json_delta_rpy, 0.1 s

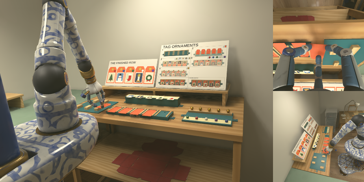R 480 148 910, 28 -3 -96, 52 85 13, 37, tips 0 -30 146, 23 17 146, -18 11 144. Base. Camera -402 -580 1248, 85 46 -24, 46 -89 -9

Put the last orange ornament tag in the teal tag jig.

{"arm": {"position": {"x": -3.6, "y": -23.9, "z": -0.2}, "rotation": {"roll": -0.4, "pitch": 0.1, "yaw": 0.3}, "grip": 0.15}}
